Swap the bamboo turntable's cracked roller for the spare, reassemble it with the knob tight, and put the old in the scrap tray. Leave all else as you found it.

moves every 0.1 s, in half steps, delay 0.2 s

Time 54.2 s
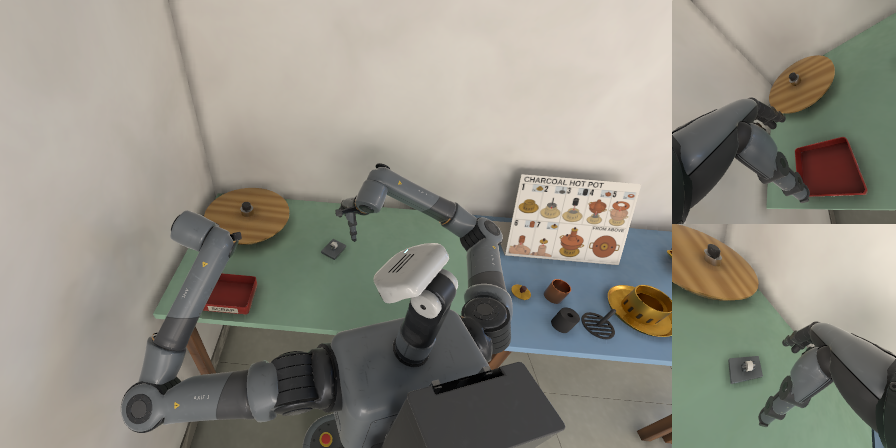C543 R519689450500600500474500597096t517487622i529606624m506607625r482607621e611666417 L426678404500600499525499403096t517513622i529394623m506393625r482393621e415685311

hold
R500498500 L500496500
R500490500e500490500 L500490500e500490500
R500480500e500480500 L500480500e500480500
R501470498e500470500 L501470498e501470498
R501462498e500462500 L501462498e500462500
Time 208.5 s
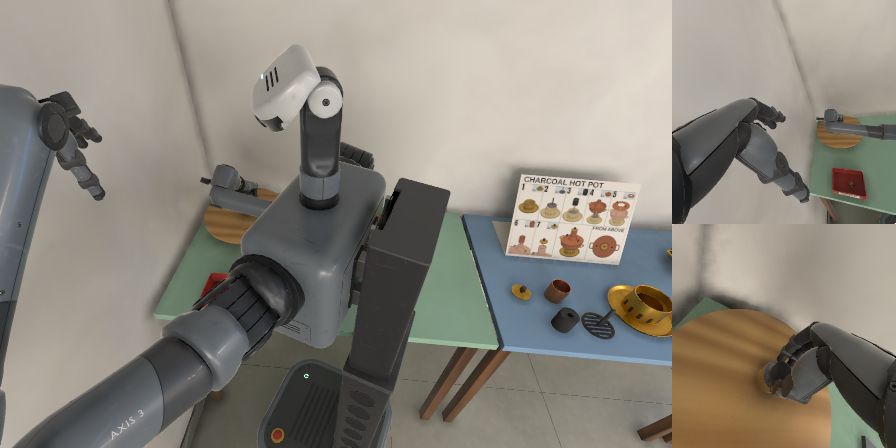C543 R425705492500600500534500594029t517523624i526569625m506568625r487542556e501675440 L410574356514594530547520414096t517513622i529394623m506393625r482393621e428592253

R500500500498418499500t500496500i500505500m500505500r500500501e585494530
R500500500498394499500t500495500m500506500r500499505
R502500501500388500500t500497500r500498506
R501498498500388500500m500502500r500498506e598458551
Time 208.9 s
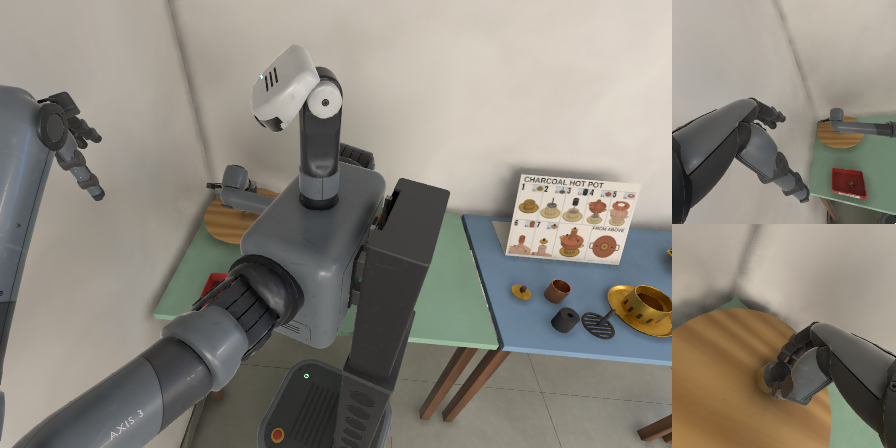C543 R425705492500600500494500600035t517520624i526573625m506571625r487542557e510675443 L409574356514594530547520414096t517513622i529394623m506393625r482393621e428592253

R499498497499388502500r500500505
R498498499497388501500t500501500r500500504
R500498500497388501500
R500496500497390501500r500500502
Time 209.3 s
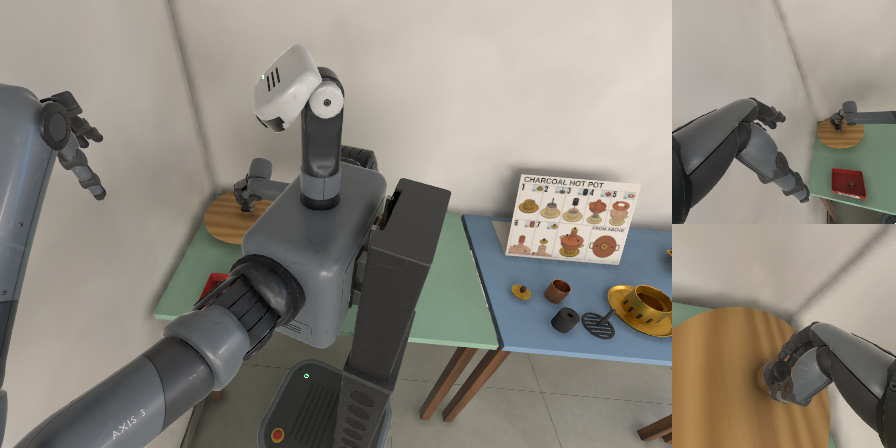C543 R425705492501600500422501563040t517518624i526574625m506575625r487540564e530667454 L410574356514594530546520414096t517513622i529394623m506393625r482393621e428592253

R500498500497392501500
R499498502497394501500e466438557
R499496504497396501500
R498494499497422503500
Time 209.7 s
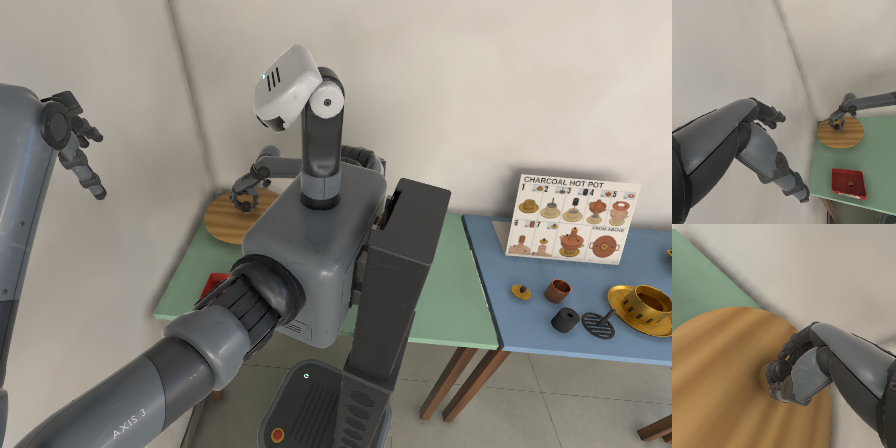C543 R426706492502600501401502487039t517519624i526574625m506575625r487540567e534649470 L410574356514595530547520414096t517513622i529394623m506393625r482393621e428592253

R496494499497462503500
hold
hold
Rt500501500i500499500m500499500
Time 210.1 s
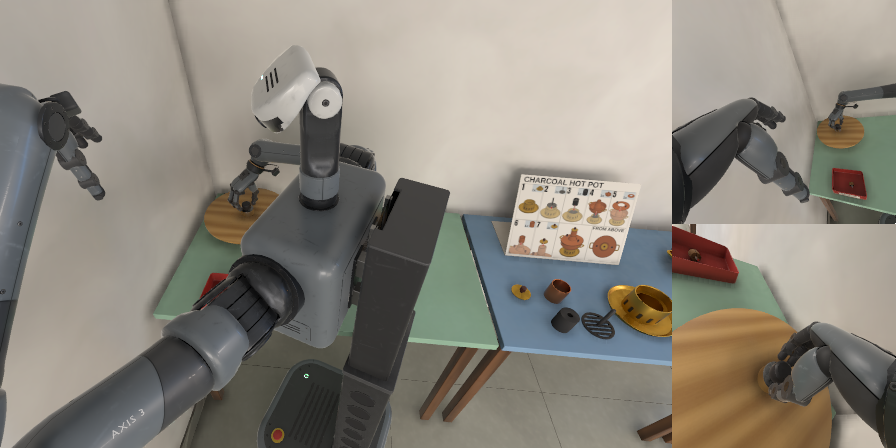C543 R425705492500600500416500445039t517519624i526574625m506575625r487540567e525644476 L410574356514595530547520414096t517513622i529394623m506393625r482393621e428592253

Rt500505500i500495500m500495500
Rm500495500
Rt500505500i499495500m500495500
Rt500505500i499495500m500495500
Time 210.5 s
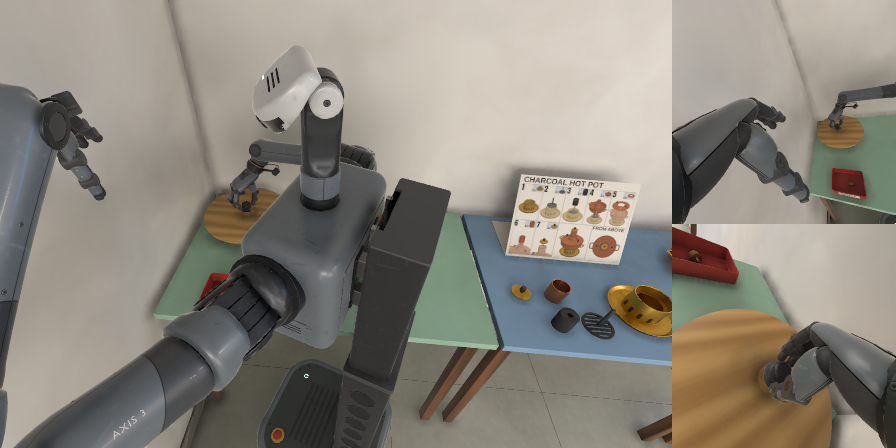C543 R425705492500600500416500445034t517522624i526572625m506572625r487540567e525644476 L410574356514595530547520414096t517513622i529394623m506393625r482393621e428592253

Rt500504499i500498499m500498499
Rt501511497i500495498m500495498r500500498
Rt502518495i499492498m500492497r500500497
Rt502519495i499491498m500492497
R500500500502526501500t501519495i499490498m500491497r500500497
R500500500503568499500m500490497r500500497
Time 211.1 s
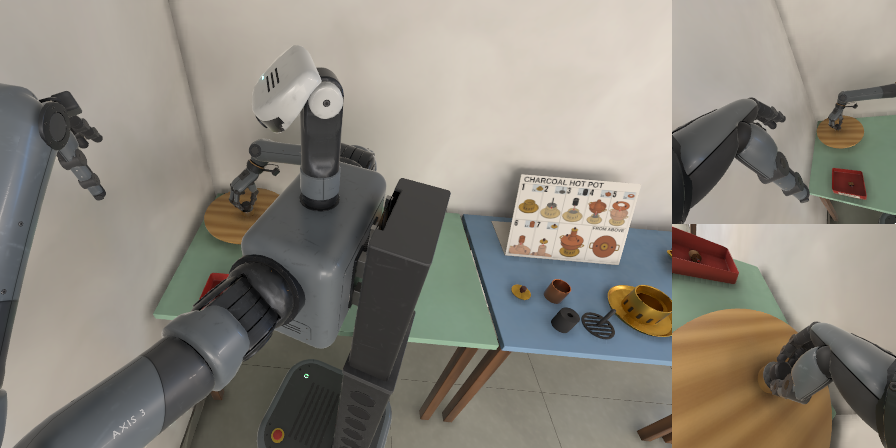C543 R425705492500600500416500445027t517525623i525569624m506569624r487540565e525644476 L410574356514595530547520414096t517513622i529394623m506393625r482393621e428592253

R502500501503592499500m500491497e555512475
R500500500502598501500r500500497
R500500500501600503500e524562445
R500500500501604503500
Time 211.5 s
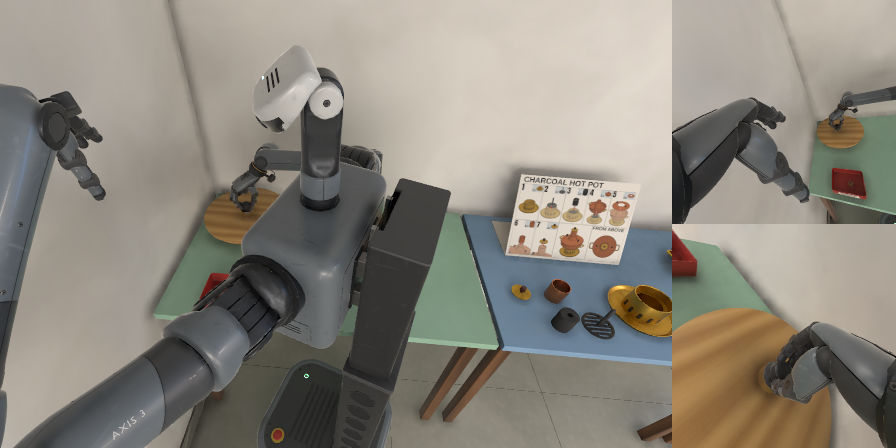C543 R425705492501600501401501484026t516526623i525568625m506568624r487540562e533645473 L410574356514594530547520414096t517513622i529394623m506393625r482393621e428592253

R499500502502610501500t503519495r500501497
R499500502502612501500
R501500503502612501500
R500500504502612501500
